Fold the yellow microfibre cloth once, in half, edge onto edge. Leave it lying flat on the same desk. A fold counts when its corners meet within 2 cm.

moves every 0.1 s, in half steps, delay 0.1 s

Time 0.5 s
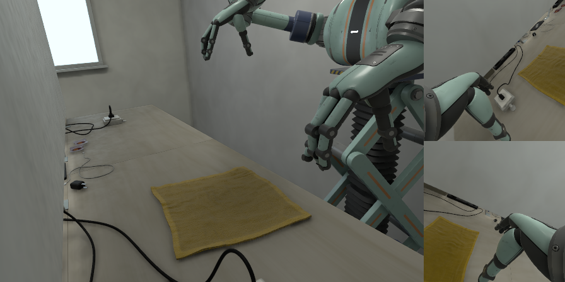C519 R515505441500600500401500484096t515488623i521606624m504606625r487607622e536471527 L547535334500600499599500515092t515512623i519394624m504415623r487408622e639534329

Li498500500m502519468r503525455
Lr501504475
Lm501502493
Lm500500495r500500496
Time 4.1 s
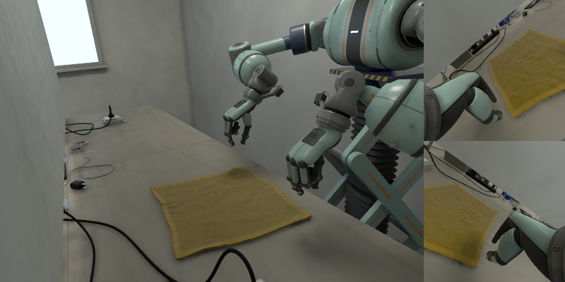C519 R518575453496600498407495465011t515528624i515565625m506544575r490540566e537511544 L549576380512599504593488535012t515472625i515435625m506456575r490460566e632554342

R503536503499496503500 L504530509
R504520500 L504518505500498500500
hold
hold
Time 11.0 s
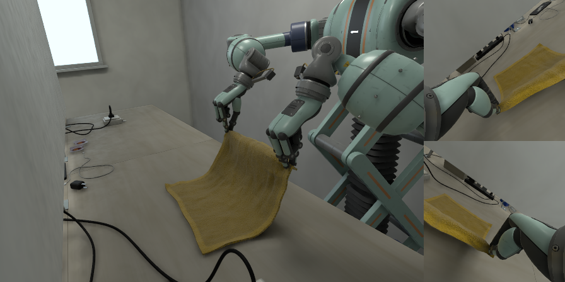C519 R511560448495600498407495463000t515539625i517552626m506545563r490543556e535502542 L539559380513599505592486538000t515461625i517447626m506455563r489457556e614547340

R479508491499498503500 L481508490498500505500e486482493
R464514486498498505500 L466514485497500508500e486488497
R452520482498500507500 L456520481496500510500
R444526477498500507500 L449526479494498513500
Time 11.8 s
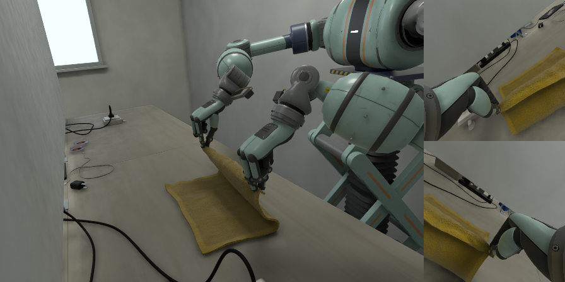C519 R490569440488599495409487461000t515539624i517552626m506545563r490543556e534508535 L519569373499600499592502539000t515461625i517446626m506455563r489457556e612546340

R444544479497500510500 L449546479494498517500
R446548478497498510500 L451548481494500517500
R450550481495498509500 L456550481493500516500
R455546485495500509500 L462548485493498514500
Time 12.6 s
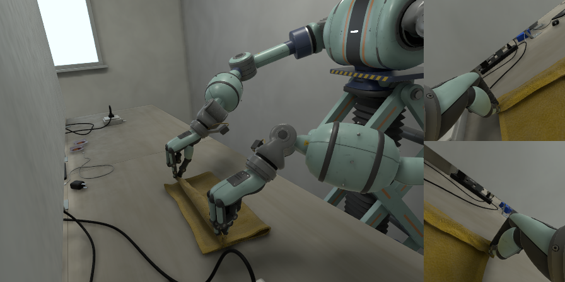C519 R469588432478597491411476461000t515539624i517552626m506545563r490543556e536520520 L500588366479597491589523539000t515460625i517446626m506455563r489457556e612556349

R496514500499500503500 L494512496497498503500
R498506501 L497506499
hold
L503498501501500502500
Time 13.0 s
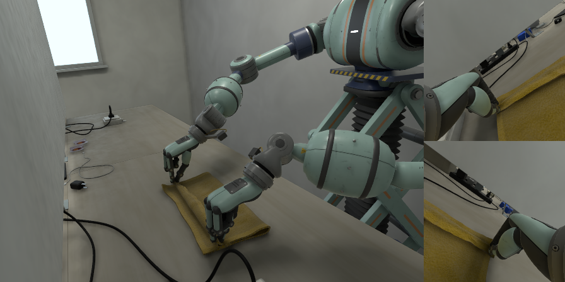C519 R467591432477597490411475461000t515539624i517552626m506545563r490543556e537523518 L498591365477597489589525539000t515460625i516446626m506455563r489457556e611557350

hold
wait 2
R504498500t505537480i508462476m500500501r500500501 Lt505463479i508539476m500500501
R504498499t502517492i503483491m500499505r500498504 L503496501t502484492i503518491m500501505r501502504
Rt501492499i499510499m500499509r500500506 Lt501509499i499489499m500501509r501503507
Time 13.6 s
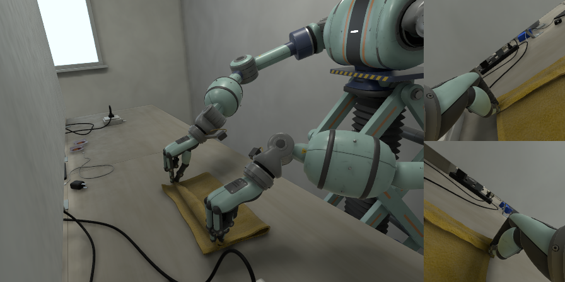C519 R467591432477597490411475461000t515539624i517552626m506545563r490543556e537523518 L498591365477597490588525539000t515461625i517446626m506455563r489457556e612557350

R502498499t500482500i497523500m500501508r500498508 L500498500t500518500i497480500m500499508r500501506
R499498498t500479501i496522499m500500506r500498507 L497498497t499520500i496479499m500500506r500501506
R494496496t500485501i498515500m500499503r500498504 L492496497t499514501i497487500m500500502r500500504
R489494494i500503500m500499502r500499502 L486494493t499505500i499497499m500500501
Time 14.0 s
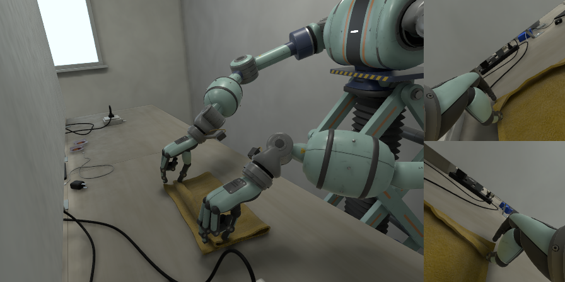C519 R466591431476597490411475461020t515523624i515573625m506544573r490540565e537523517 L497591365477597490588525539020t515477624i516428625m506456573r490460564e611557350

R484492491i500498500 L481492490m500500501
R483484490 L478484489t500499500i500502500
R484476491t500499500i500501500 L481476490t500501500i500499500
R492466497t500496500i500505500 L489466494t500505500i500495500
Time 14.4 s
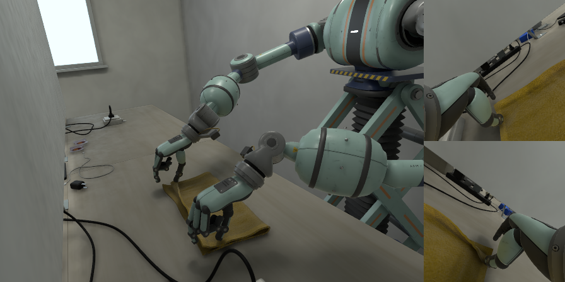C519 R462588429477597490411475461024t515519624i515573625m506543574r490540566e536521513 L492588363477597490588525539023t515479624i515427625m506456573r490460566e607556351

R503454501t500493500i500508500 L499454498t500508500i500492500e473484496
R514442507t500491500i500510500 L513442506t500511500i500490500e481480490
R528436510t500491500i500510500 L525434509t500510500i500490500
R539430517 L536432516
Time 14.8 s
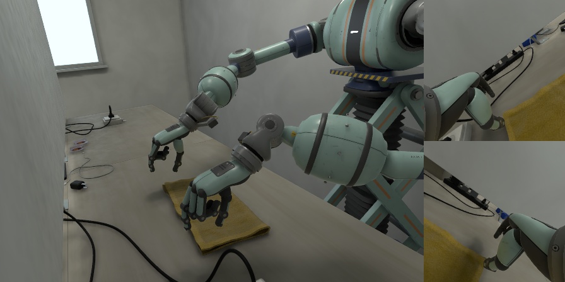C519 R462578429476597490411474461036t515511624i515582625m506544574r490540566e535516515 L493578363477597490588525539036t514488624i515418625m506456574r490460566e605553349

R549436521t500496500 L547434520
R555446524 L553444524
R554458522 L552456522
R544468519 L544470519
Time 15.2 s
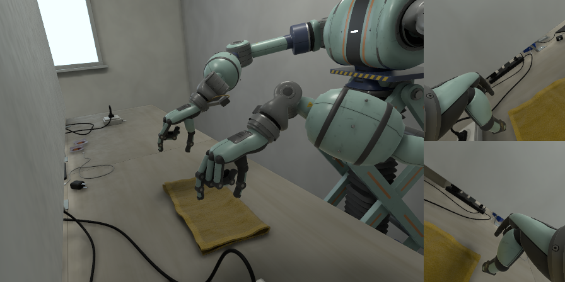C519 R472566434476597490411474461044t515506624i515587625m506544574r490540566e533508525 L502566367476597490588526539044t514493624i515413625m506456574r490460566e608550345

R534480515 L533480513
R518490508 L518490508
R507496502
hold
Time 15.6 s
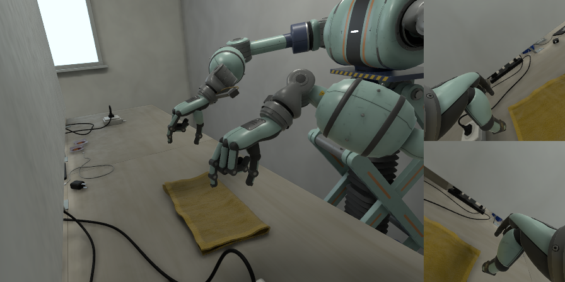C519 R478562436476597490411474461044t515506624i515587625m506544574r490540566e534506530 L508562370477597490588526539044t514493624i515413625m506456574r490460566e611549343

hold
hold
hold
hold
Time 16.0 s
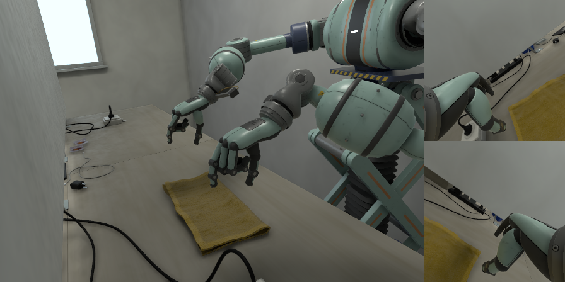C519 R477562436477597490411475461044t515506624i515587625m506544574r490540566e534506530 L508562370477597490588525539044t514493624i515413625m506456574r490460566e611549343

hold
hold
hold
hold
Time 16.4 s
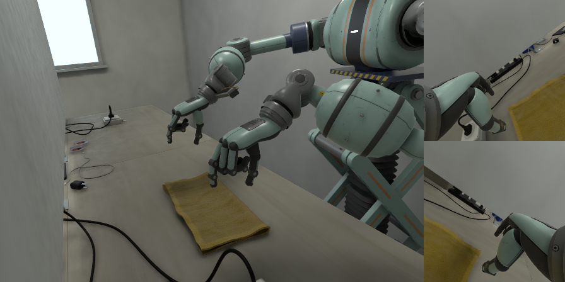C519 R477562436477597490411475461044t515506624i515587625m506544574r490540566e534506530 L508562370477597490588525539044t514493624i515413625m506456574r490460566e611549343

done
